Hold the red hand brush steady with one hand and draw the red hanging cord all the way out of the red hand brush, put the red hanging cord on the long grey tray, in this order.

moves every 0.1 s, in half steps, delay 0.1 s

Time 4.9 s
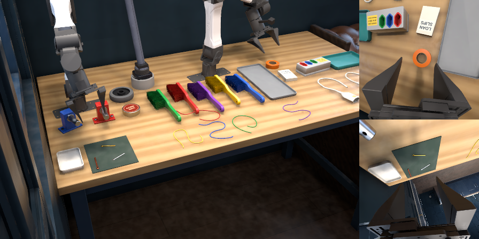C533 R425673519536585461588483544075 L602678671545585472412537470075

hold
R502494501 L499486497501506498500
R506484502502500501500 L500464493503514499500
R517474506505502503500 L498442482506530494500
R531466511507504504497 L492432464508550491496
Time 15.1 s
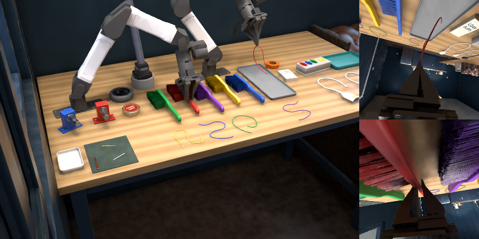C533 R505698584520584450593500537012 L578659634541564435585500553000

L511498519
hold
hold
hold
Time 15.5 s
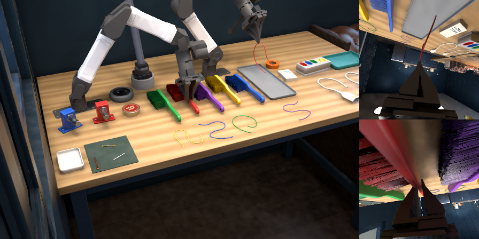C533 R505698584520584450593500537012 L580658639548562438579500561000

hold
hold
hold
hold
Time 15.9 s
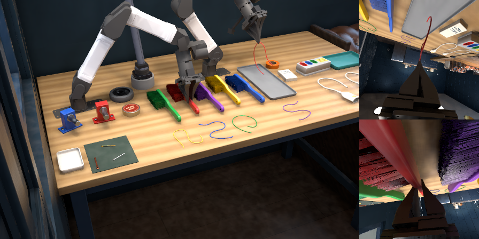C533 R505698584520584450593500537012 L580658639548562438579500561000

hold
hold
hold
hold
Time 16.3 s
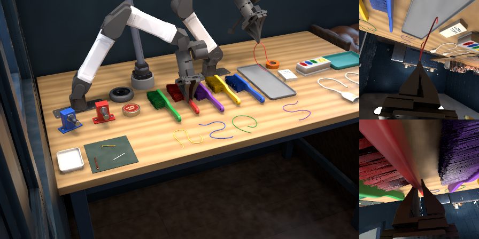C533 R505698584520584450593500537012 L580658639548562438579500561000

hold
R498512499501500503517 L503516499502500501500
R498512499501500503518 L502536501505500503500
L502562501511500509500
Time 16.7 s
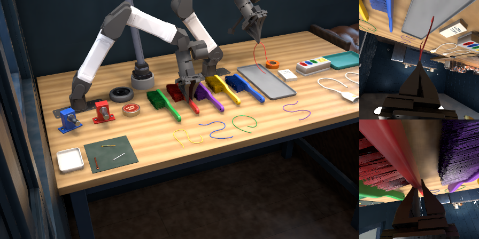C533 R505698584520584450593500537013 L580659639548563438579500561000

R498508499501500503503 L501574498515500510500
R498490499 L501580496515500510500
R498468496501500503505 L501582498515498510500
R498440499500496500500 L502582497515498510500
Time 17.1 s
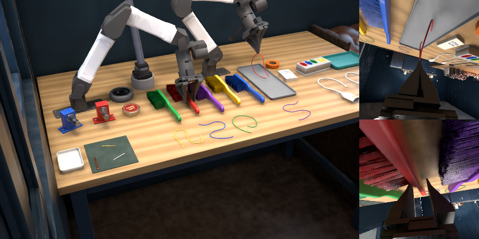C533 R504697584520584450593500537033 L580672639543570443580500561000

R496418499498486496513 L503582495514498512500
R487406498493468488500 L501582496516498513500
R478404497486450481511 L499580497516498513500
R467416500481438478500 L499568497512498510500
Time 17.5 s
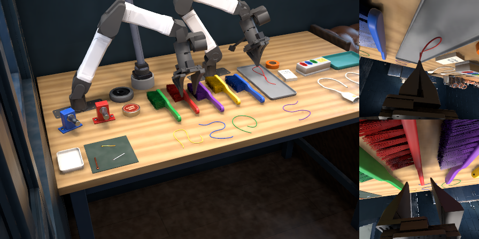C533 R503687584525583451589501546051 L580687638538578450579500561000

R463432502481436478510 L499550497507498507500
R464444500480436480500 L499530497505498503500
R467450503480442482503
R475460505485454486500
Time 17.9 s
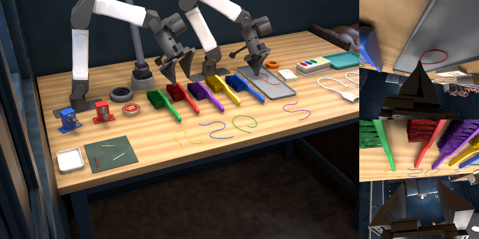C533 R497673583555572458563497578072 L581696637535582455579500561000

R483470508492466490500
R490482508496480495500
hold
hold
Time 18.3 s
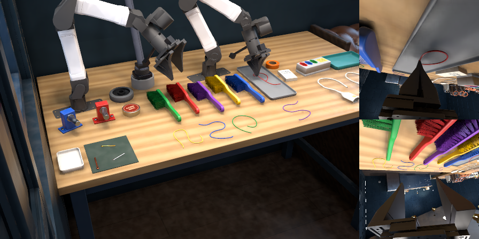C533 R493667584568565467543501590075 L581696637535582455579500561000

hold
L497508501502500501528
hold
hold
L499506502
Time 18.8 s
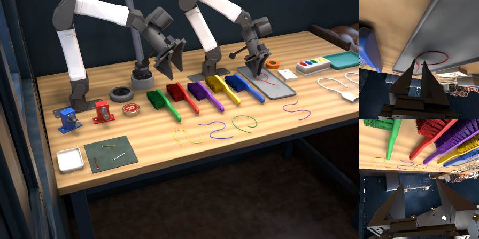C533 R493667584568565467543501590075 L581697637535582455579500561028

hold
hold
L499496502502500501504
L499476502
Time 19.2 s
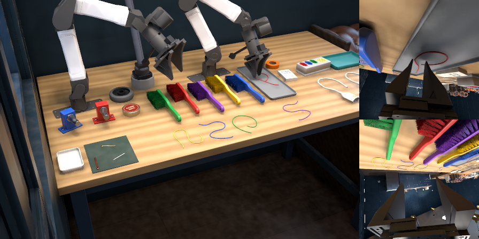C533 R493667584568565467543501590075 L581697637535582455579500561028

L498448503502500501506
L503420507501498496500
L502406508495494490516
L496406507486484481500
